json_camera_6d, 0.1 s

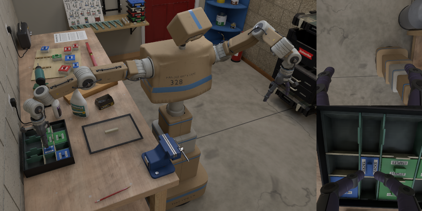R -569 192 1324, -2 78 62, -41 -58 71, 17, tips 0 -17 146, 0 16 147. L 627 -50 1381, -2 77 63, -92 23 -32, 126, tips 0 75 146, 0 -74 147. Base. Camera 1965, 2 -78 -63
{"right": {"position": [-0.569, 0.192, 1.324], "rotation": [-0.914, 0.236, -0.330, -0.405, -0.578, 0.709], "gripper": 0.017, "thumb": [0.000, -0.017, 0.146], "index": [0.000, 0.016, 0.147]}, "left": {"position": [0.627, -0.050, 1.381], "rotation": [0.394, 0.589, -0.706, -0.919, 0.233, -0.319], "gripper": 0.126, "thumb": [0.000, 0.075, 0.146], "index": [0.000, -0.074, 0.147]}, "base": [0.000, 0.000, 0.000]}

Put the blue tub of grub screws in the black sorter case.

{"right": {"position": [-0.565, 0.150, 1.294], "rotation": [-0.931, 0.214, -0.296, -0.365, -0.592, 0.719], "gripper": 0.017, "thumb": [0.000, -0.017, 0.146], "index": [0.000, 0.016, 0.147]}, "left": {"position": [0.627, -0.050, 1.381], "rotation": [0.394, 0.589, -0.706, -0.919, 0.232, -0.319], "gripper": 0.126, "thumb": [0.000, 0.075, 0.146], "index": [0.000, -0.074, 0.147]}, "base": [0.000, 0.000, 0.000]}
